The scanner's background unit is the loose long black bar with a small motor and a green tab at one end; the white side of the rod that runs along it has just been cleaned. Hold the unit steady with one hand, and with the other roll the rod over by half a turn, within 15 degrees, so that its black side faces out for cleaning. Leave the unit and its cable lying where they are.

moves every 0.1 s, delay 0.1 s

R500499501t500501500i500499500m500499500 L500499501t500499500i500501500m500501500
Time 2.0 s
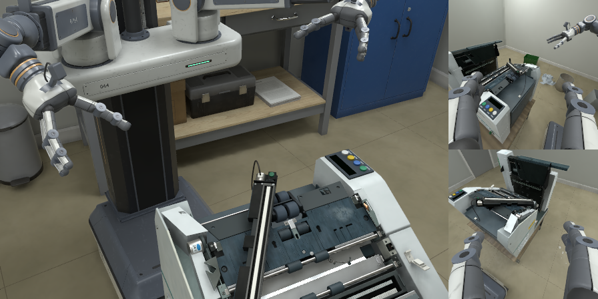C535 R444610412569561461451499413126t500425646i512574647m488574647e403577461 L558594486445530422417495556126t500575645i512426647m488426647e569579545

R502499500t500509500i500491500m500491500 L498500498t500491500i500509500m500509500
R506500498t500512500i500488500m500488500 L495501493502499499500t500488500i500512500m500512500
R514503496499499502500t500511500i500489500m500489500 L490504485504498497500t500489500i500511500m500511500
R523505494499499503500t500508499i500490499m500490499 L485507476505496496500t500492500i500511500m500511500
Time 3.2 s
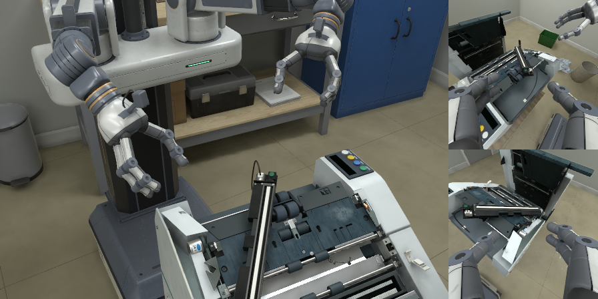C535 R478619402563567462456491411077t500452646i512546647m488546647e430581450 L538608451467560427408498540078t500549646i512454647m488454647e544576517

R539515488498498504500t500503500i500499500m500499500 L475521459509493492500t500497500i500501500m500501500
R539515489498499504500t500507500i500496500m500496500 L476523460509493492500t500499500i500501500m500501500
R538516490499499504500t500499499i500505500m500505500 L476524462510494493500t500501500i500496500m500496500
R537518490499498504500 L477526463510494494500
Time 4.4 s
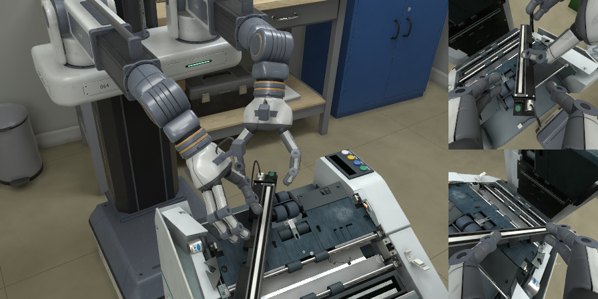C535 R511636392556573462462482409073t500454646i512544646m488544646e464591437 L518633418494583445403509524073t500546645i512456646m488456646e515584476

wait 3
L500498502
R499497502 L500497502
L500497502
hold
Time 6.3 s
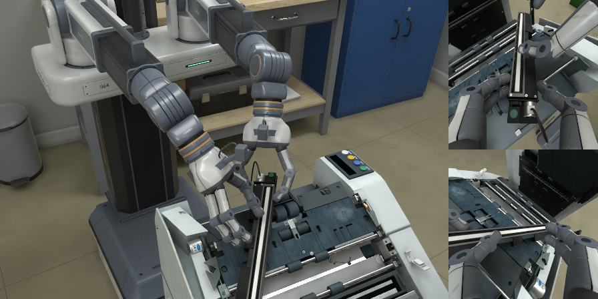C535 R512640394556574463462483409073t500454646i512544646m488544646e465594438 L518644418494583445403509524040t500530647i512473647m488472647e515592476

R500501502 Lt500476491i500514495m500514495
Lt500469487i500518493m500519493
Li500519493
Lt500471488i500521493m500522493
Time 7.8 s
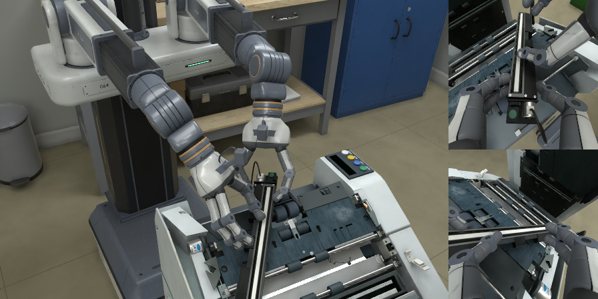C535 R513643395558572462462483409071t500456645i512544646m488544646e465597439 L518644418494583445403509524038t500527645i512473646m488472646e515593476

R507501500t500497500
R505501500
R504500500t500496500
R502497499 L501499502500501499500
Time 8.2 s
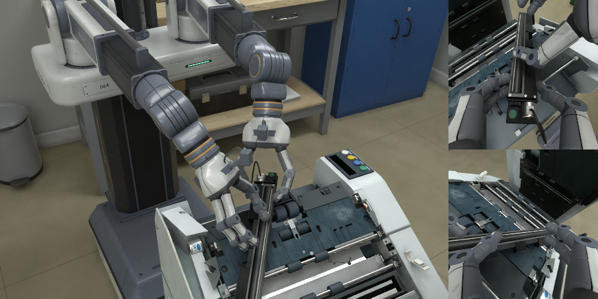C535 R515642394558572462462482409071t500456645i512544646m488544646e466597439 L518644418494583445403509524038t500527645i512473646m488472646e515593476

R500494499 L502499502500502498500
R496495502500501500500t500496500 L503498502500502497500
R492498505501502501500t500499500 L504498502500502497500
R494502505t500501500
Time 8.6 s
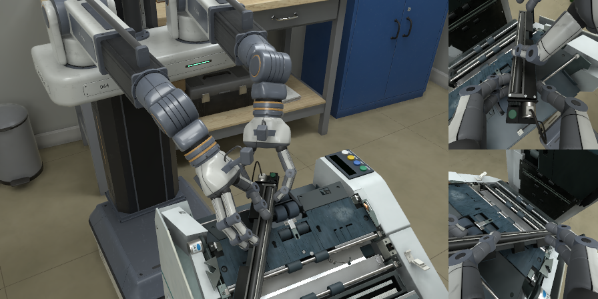C535 R514641394558572461461482409074t500453645i512544646m488544646e466596439 L519644418495583445404511526038t500527645i512473646m488472646e515592476

R498505504
R502503502
R503501501t500501500
R504500500
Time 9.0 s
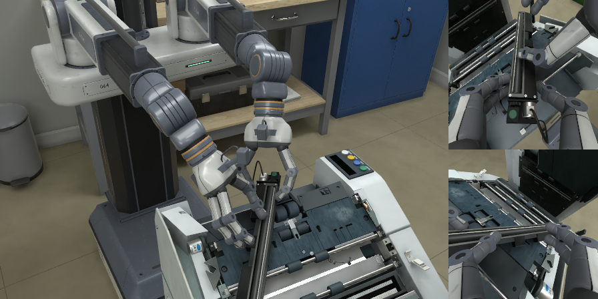C535 R513642395557573461460483410072t500455645i512544646m488544646e466597440 L520644419496584445404513527038t500527645i512473646m488472646e515592476

R506500499t500500501
R507500499t500499501
R507500499t500498501
R506500499t500496501
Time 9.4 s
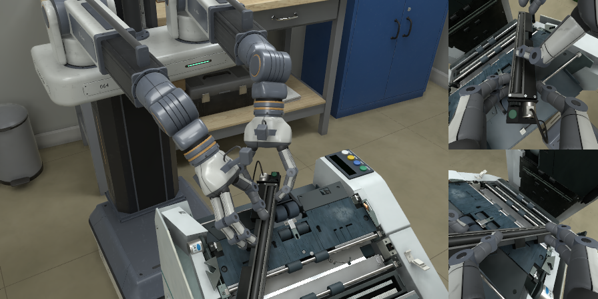C535 R515642395557573462461483410070t500457645i512544646m488544646e467596439 L520644419496584445404513526038t500527645i512473646m488472646e515592476

hold
R502497500t500496500
R500494499t500496500
R500494499
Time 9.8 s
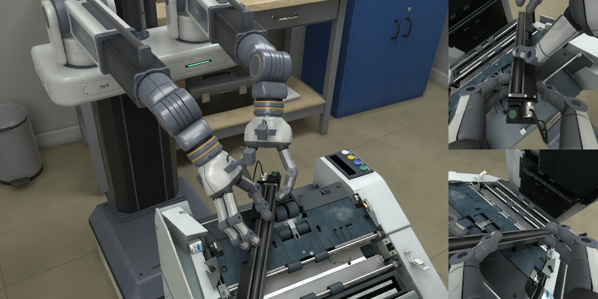C535 R516642394557573462461483410071t500456646i512544646m488544646e468596439 L520644419496584445404513526038t500527645i512473646m488472646e515592476

R499496500t500499500
Rt500501500
hold
Rt500502500
R494499503499501499500
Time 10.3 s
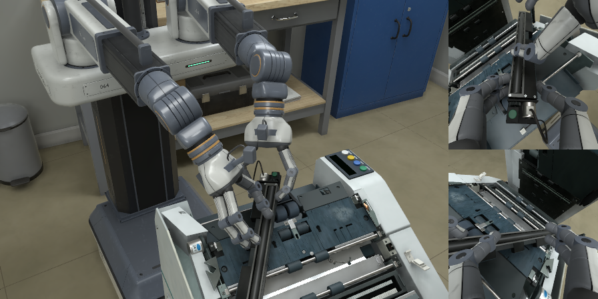C535 R516641393557573461460483410074t500453646i512544646m488544646e468595439 L520644419496584445404513527038t500527645i512473646m488472646e515592476

R489500505
R491503505
R498506504
R502504502
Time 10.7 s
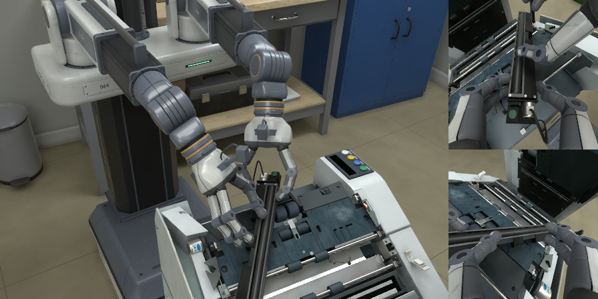C535 R513642395557572460459482410072t500455646i512544646m488544646e465596441 L520644419496584445404513527038t500527645i512473646m488472646e515592476

R503500501
R504499500
R506499499t500498500
R506499499
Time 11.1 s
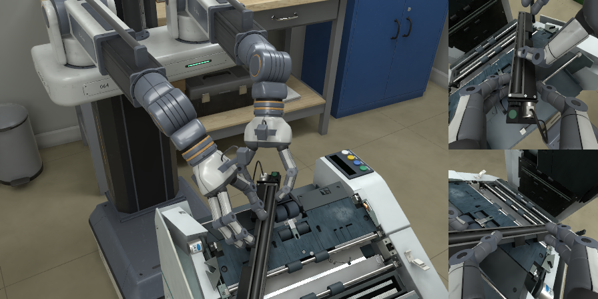C535 R513642395557572460460483410071t500456645i512544646m488544646e466597440 L520644419496584445404513526038t500527645i512473646m488472646e515592476

R506500499t500497500
R504497499t500496500
R502493499
R500493499
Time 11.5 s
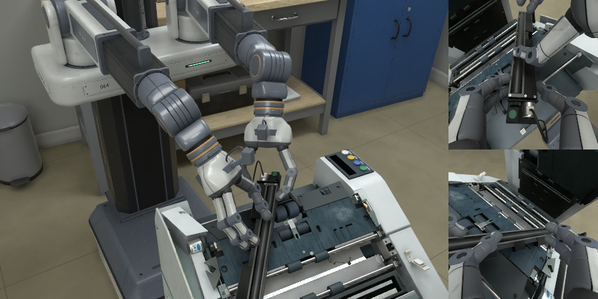C535 R515642394557572461460483410072t500455645i512544646m488544646e467597439 L520644419496584445404513526038t500527645i512473646m488472646e515592476

Rt500501500
hold
hold
R499494501 Lt500484495i500512497m500513497
R497489500 Lt500498500i500501500m500501500
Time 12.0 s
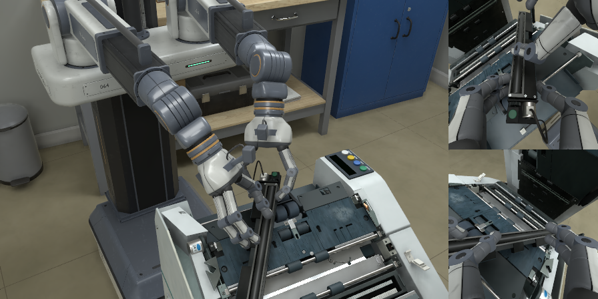C535 R515641393557572460459482410073t500454645i512544646m488544646e468596439 L520644419496584445404513527038t500527645i512473646m488472646e515592476

R493484500 Lt500501500i500499500m500499500
R490480502 L499498501t500502500i500498500m500498500
R488477506 L499492501t500503500i500497500m500497500
R486476509 L497484501t500507500i500493500m500493500
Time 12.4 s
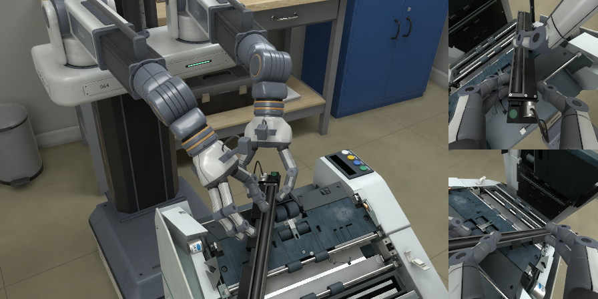C535 R513635393557572460459482410073t500454645i512544646m488544646e465591439 L520644419496584445404513527042t500530645i512471646m488470647e515592476

R485478511 L496474502t500517500i500485500m500485500
R485479512 L496467503i500485500m500486500
R484480514 L498465506
R484481515 L501465509t500504500m500495500
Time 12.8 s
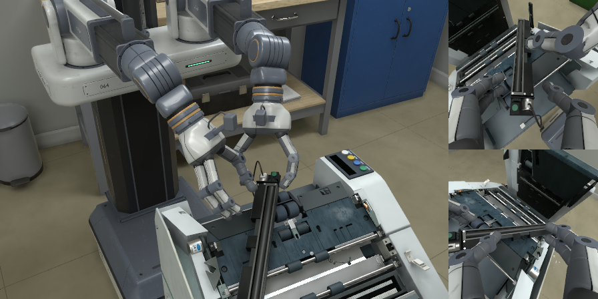C535 R507626397557572460459482410073t500454645i512544646m488544646e460584444 L519634419496584445404513527068t500544646i512459647m488459647e514585477

R485483515 L505466512
R487484514 L507469513
R489488511 L508476512
R493491508 L507483510
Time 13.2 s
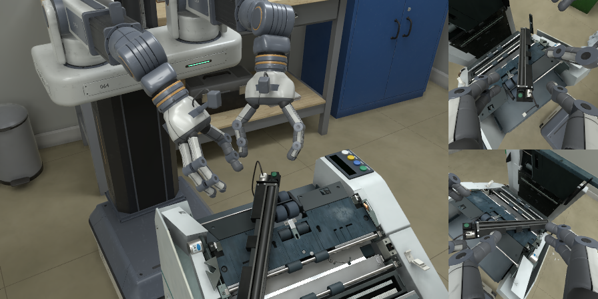C535 R501619403557572460459482410073t500454645i512544646m488544646e454578449 L520621423496584445404513527076t500547646i512454646m488454647e516574481

R496495504 L504491506
hold
L500499501
hold
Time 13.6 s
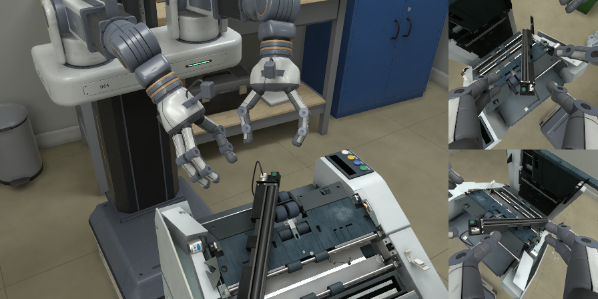C535 R499617405557572460459482410073t500454645i512544646m488544646e452576451 L522616426496584445404513527076t500547646i512454646m488454647e517570483

hold
hold
hold
hold
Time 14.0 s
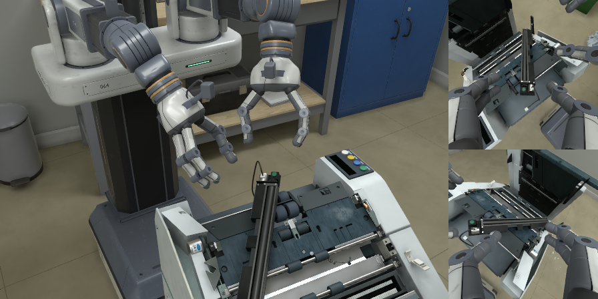C535 R499617405557572460459482410073t500454645i512544646m488544646e452576451 L522617426496584445404513527076t500547646i512454646m488454647e517570483

hold
hold
hold
hold
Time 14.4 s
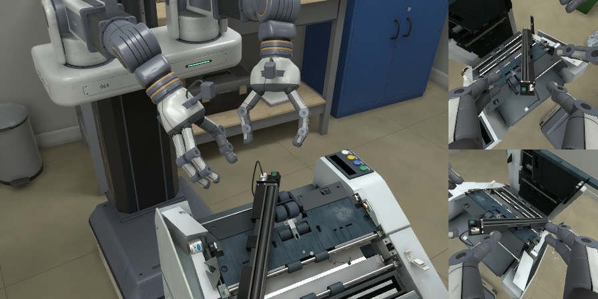C535 R499617405557572460459482410073t500454645i512544646m488544646e452577451 L522617426496584445404513527076t500547646i512454646m488454647e517570483

done
